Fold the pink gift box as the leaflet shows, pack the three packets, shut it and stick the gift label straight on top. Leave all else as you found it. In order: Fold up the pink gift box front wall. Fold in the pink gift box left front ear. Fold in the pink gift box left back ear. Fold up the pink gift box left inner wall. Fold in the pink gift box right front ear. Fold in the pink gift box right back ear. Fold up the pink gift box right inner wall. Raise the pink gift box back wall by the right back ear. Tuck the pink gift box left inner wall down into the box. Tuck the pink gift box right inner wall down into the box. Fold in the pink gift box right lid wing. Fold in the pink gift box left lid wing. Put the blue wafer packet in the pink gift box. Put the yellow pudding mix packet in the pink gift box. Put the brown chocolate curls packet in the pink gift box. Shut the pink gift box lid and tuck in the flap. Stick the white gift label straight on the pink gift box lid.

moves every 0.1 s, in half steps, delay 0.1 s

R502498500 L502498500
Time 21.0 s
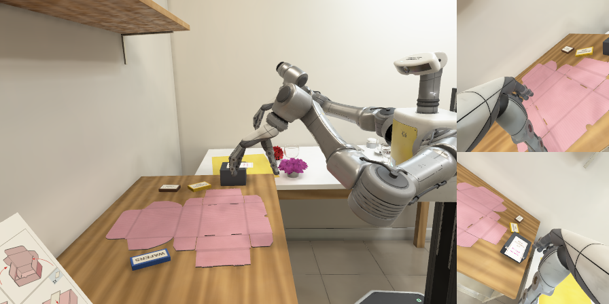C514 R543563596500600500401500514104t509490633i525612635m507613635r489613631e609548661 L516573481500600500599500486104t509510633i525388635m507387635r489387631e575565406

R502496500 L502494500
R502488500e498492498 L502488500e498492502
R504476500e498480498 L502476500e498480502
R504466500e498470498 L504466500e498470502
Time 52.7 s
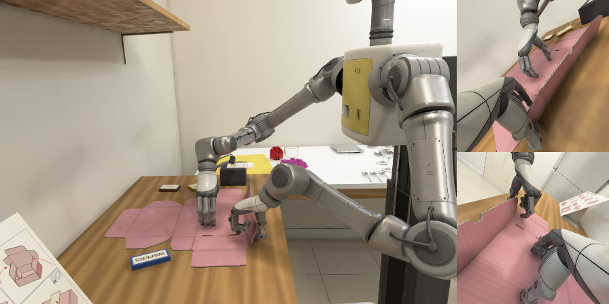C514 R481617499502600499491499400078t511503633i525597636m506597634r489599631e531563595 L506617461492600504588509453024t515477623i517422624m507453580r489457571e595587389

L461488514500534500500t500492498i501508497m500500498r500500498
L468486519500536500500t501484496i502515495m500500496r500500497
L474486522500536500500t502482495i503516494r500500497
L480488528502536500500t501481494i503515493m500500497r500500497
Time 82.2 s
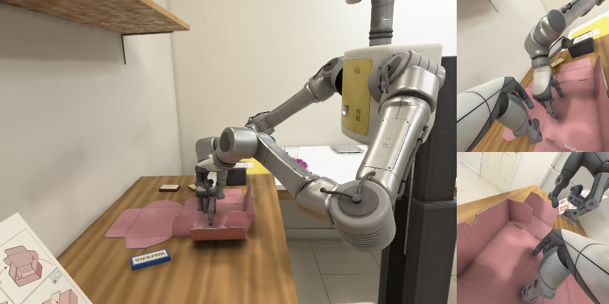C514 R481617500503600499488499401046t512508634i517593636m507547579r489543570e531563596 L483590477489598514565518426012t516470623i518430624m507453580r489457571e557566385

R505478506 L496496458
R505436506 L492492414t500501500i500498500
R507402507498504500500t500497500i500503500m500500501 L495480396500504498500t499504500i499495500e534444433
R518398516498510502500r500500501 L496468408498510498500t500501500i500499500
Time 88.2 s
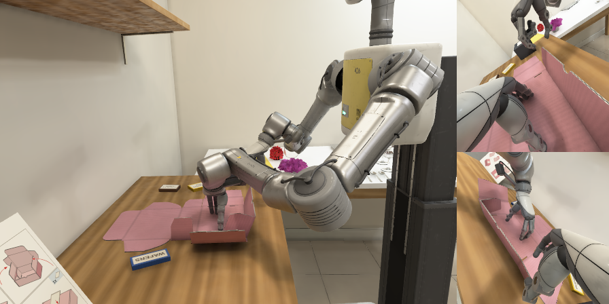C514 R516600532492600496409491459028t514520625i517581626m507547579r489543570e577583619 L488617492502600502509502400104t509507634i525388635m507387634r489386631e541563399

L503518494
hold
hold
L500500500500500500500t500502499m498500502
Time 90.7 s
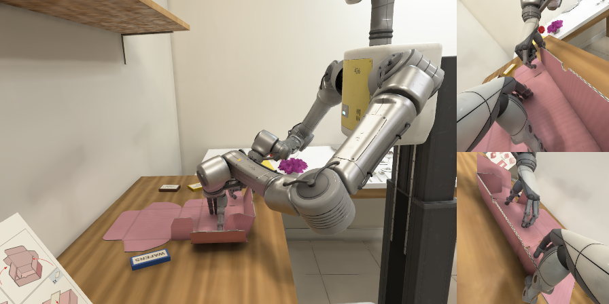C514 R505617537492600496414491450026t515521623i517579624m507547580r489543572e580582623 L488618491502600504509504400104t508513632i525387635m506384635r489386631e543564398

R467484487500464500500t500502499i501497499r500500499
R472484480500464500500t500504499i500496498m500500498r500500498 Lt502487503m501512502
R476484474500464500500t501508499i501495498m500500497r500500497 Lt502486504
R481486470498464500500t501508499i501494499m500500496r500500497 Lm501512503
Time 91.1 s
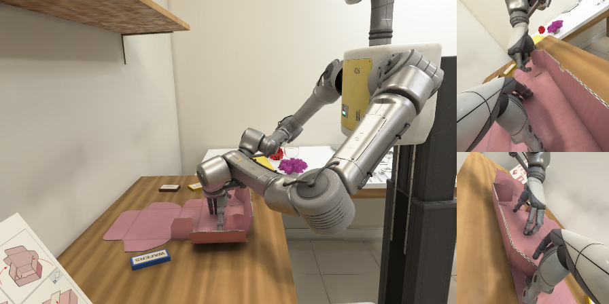C514 R498615533494600494429492430023t515521622i518574622m507547579r489543570e568572628 L488618491502600504509504401104t508513632i525387635m506384634r489386631e543564398

R487488467498464500500t501508499i501494499m500500497r500500497 Lt502485504m500513502
R493490465500464500500t501509498i501493499m500500497r500501497 Lt502485504
R497492462500464500500t501509498i501493498e439454491 Lt502484504
R500496460500464498500t501509498i501493498 Lm501514502
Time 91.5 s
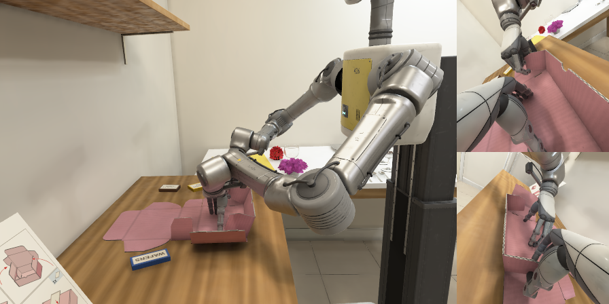C514 R496613526495600493450491414011t516530621i519566621m507547575r489544567e556563627 L488618491502600504509504401104t508513632i525387635m506384635r489386631e543564398

R506498459498464498500t500500501i499506503m500500502r500500502
R512502457498464498500t500501501m500500503r500499505 Lt502483505m501515503
R522506456500464500500t500500502m500500504r500499505 Lt502482505
R532510455500466500500m500500504 Lm501516503
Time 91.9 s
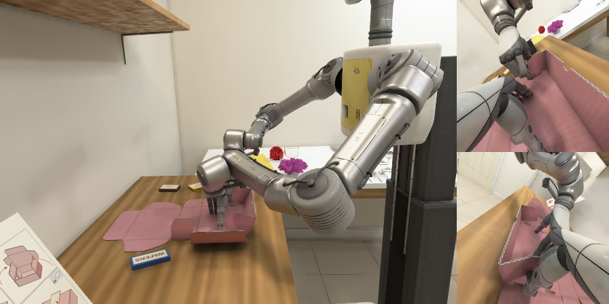C514 R498613517498600492475491404012t516530622i518569623m507547577r489544569e545555624 L488618491502600504509504401104t508513632i525387635m506384635r489386631e543564398

R539512460500470500500
R538514471500476500500 L508520499t502482504
R527510484500486500500 Lm500517502
R513504493
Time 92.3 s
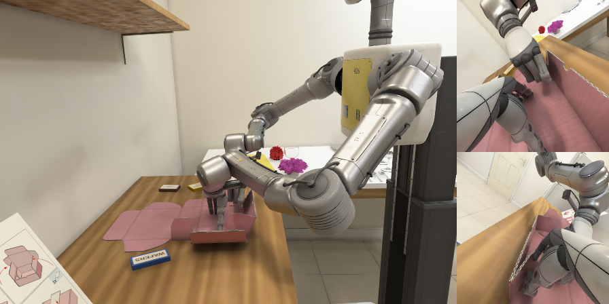C514 R505616510499600492495492400013t516530623i518571624m507547580r489543571e539554619 L488618491502600504510504401104t508512632i525387635m507384635r489386631e543564398

Rt500501499 Lt503481505m500518502
Rt500502499
hold
R498496500t500501499i499501500 Lt503481504
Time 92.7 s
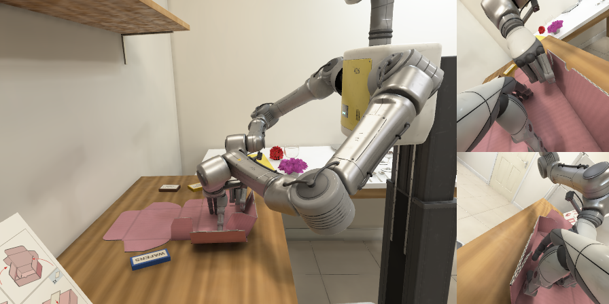C514 R506616510499600492495492400012t516531623i518571624m507547580r489543571e539554618 L488618492502600504509504401104t509511633i525387635m506387635r489386631e543564398

R481472508498510500500
R455442516496522500500
R448422523494530501500t500497500i500502500
R453416530492532501500t500498500i500501500
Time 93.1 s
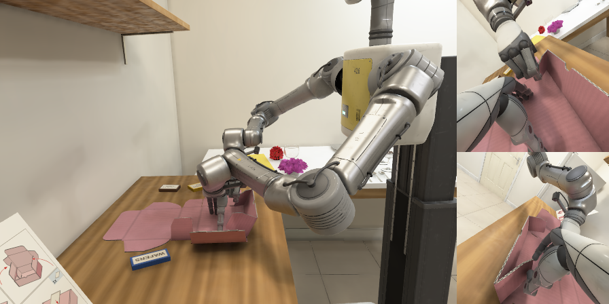C514 R500608512498599490485490402012t517531622i518572624m507547580r489543571e539552620 L488618491502600504509504401104t509511633i525387635m507388635r489386631e543564398

R458436550492530503500t499495501i499504500 Lm500513502
R456466574492528503500t500498501i500501500
R447492585494526503500t499496500i499503499 Lm500511502
R435506580496524500500i500502500
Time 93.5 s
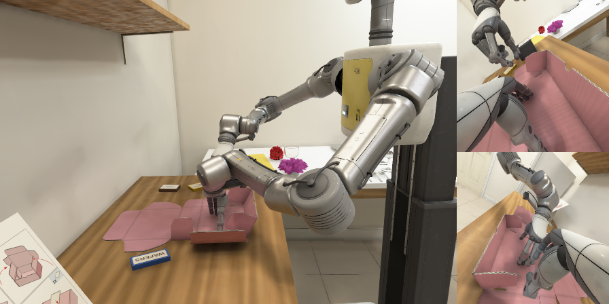C514 R490597524494599485465484408017t516527623i517575624m507547580r489543571e544547629 L488617491502600504509504400104t509510633i525387635m506389635r489386631e543564398

R422516565498522500500 Lm501510502
R412522550500520500500i500501500
R409524540500518500500 Lt502484504m501509502
R409528538500516500500 Lm500508502
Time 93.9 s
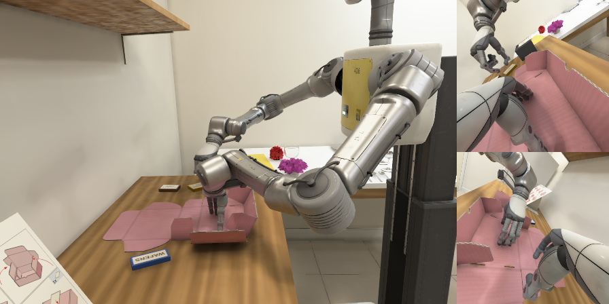C514 R475600536492598484452482414021t516525622i517576624m507547580r489543571e547545632 L488617491502600504510503401104t509510633i525387635m507390635r489386631e543564398

R422546531500514500500 Lm500508502
R444566521500510500500 Lt502485503m500507502
R469562511500506502500 Lt502486503
R490542503 Lm500506502
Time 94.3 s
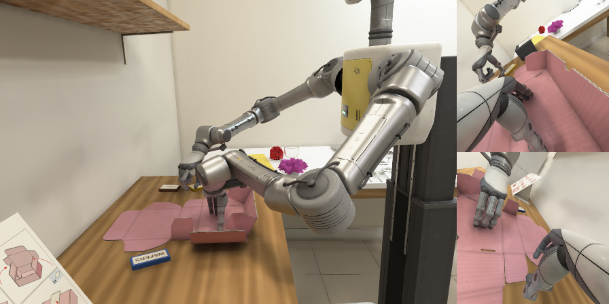C514 R458611543492598484443483420021t516525622i517577623m507547580r489543571e542548626 L488617491502600504510504401104t509509633i525387635m507389635r489386631e543564398

R500520498 Lt502487502
R502508498 Lm500505501
Lm500504501
Lt502487502
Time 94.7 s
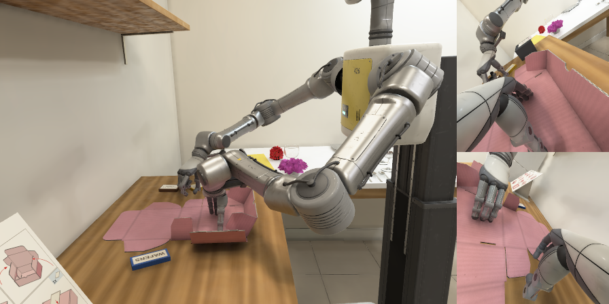C514 R458615543491598485443482420021t516525622i517577623m507547580r489543571e542551624 L488617491502600503509503401104t509509633i525387635m506389635r489386631e543564398

Lt502488503m501503502
hold
R500500498 Lm501502502
hold
R500500498 Lt502489502m500501501
hold
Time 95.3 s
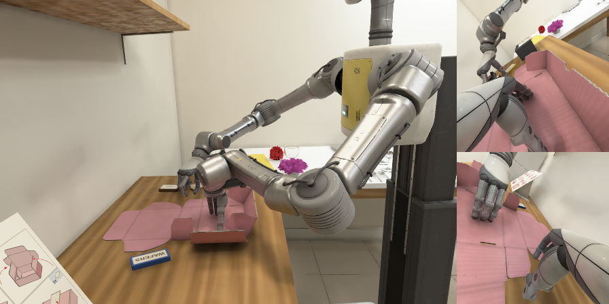C514 R457615542491598485443482420021t516525622i517577623m507547580r489543571e542551624 L488617491502600504510503401104t509509633i525387635m507389635r489386631e543564398

Lt501490502m500500501
hold
R500508498 Lm500499501
R499526494 Lt501491502
R501536492 Lm500498501
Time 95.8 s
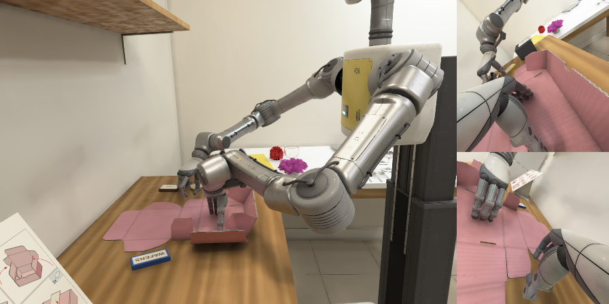C514 R457616542491598485443482420021t516525622i517577623m507547580r489543571e542551624 L488617491502600503509503401104t509509633i525387635m506389635r489386631e543564398

R501522492
R501506492 Lt501492502m500497501
R501502490
R501498488 Lm501496501
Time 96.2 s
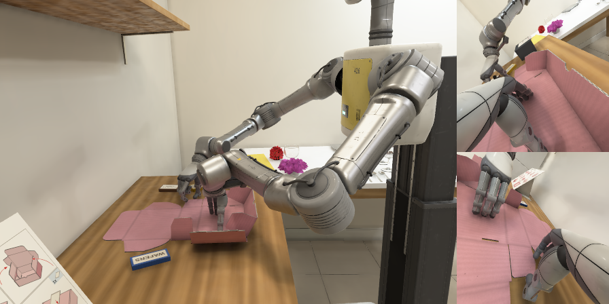C514 R457620541491598485443482420022t515524622i517577623m507547580r489543571e542554622 L488617491502600503509503400104t509509633i525387635m506389635r489386631e543564398

R503486490
R503480494 Lm501495501
R501488506t501506500 Lm500494501
R501504512t501506500
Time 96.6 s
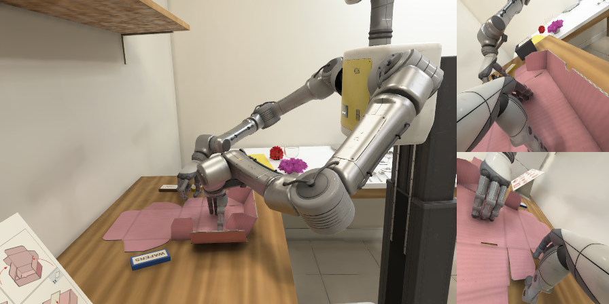C514 R457617540491598485443482420025t515521623i517577623m507547580r489543571e542553622 L488617491502600503510503401104t509509633i525387635m507389635r489386631e543564398

R501516510t501505500 Lm500494500
R500518504t500501500 Lt501493502m500493500
R500510496t500499500
R501504492t500498500
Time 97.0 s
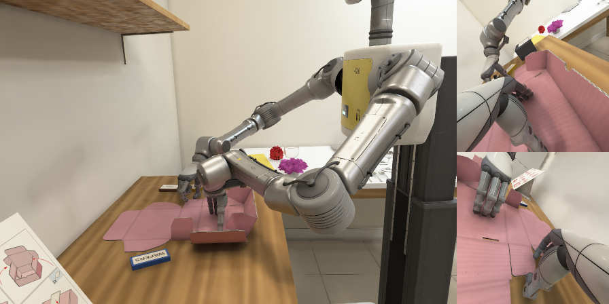C514 R457620541491598485443482420019t516527622i517577623m507547580r489543571e542554622 L488617491502600503509503401104t509508633i525387635m506388636r489386631e543564398

R501502488 Lm500492499
R501498488
R503488492 Lt501494501
R503476492
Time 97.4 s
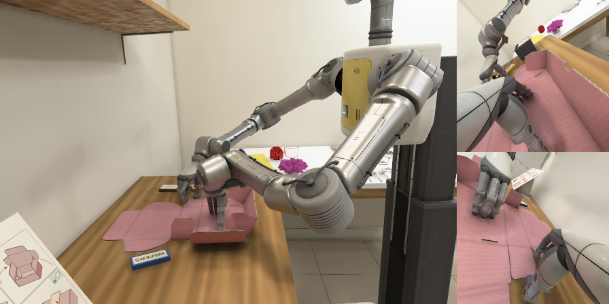C514 R457619540491598485443482420024t515522622i517577623m507547580r489543571e542554621 L488618491502600503509503400104t509509633i525387635m506385635r489386631e543564398

R501464488
R500460482t501505499
R500458474t501506499 Lt501493502m500496501
R501458464t501508499 Lm501497501
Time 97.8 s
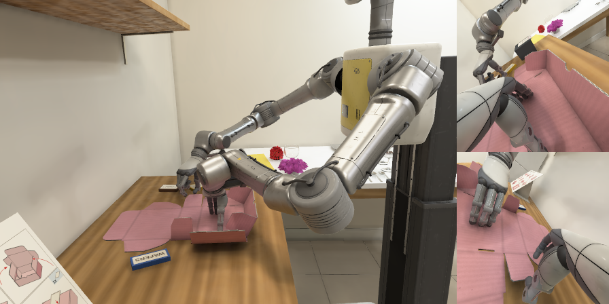C514 R457613539491598485443482420026t515520623i517577623m507547580r489543571e541552622 L488618491502600503509502400104t509510633i525387635m506385634r489386631e543564398

R502464454t502509499
R501480444t502511499 Lt501493502
R502500432498496498500t502512499 Lm501497500
R505520425498492498500t501508500i500497500e472514454
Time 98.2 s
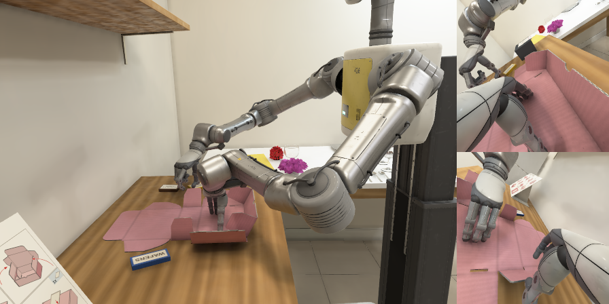C514 R457604531491598485443483419028t515518621i517577623m507547580r489543571e538550620 L488618492502600503510503401104t509510633i525387635m506386635r489386631e543564398

R507538423498484498500t501507502e472514452 Lm501497500
R502556434498478500500t500501503i501495500 Lm501499501
R499544446496476502500t499499502i500499500 Lm501500501
R506534459498478502500t500504500i501496499m500500498r500500499
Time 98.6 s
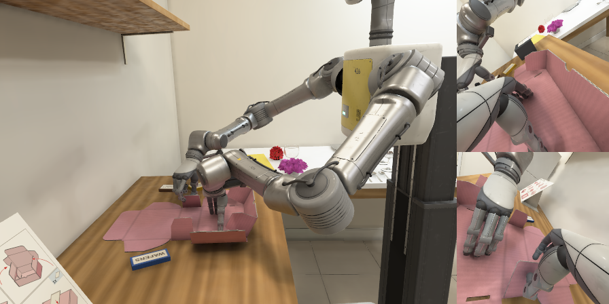C514 R458610517494599484452484414018t516526621i517574623m507547580r489543571e531552610 L488618491502600503510503400104t509509633i525387635m507384634r489386631e542564398

R507536471500482502500t500505499i500496498m500500497r500500498 Lt501494501m500501501
R504530480500488502500t501506499i501495498r500500497 Lm500502501
R501516492498494500500t500506499i500495499m500500498 Lm500502501
Rt500505499i501495499m500500498r500501498 Lm500503501
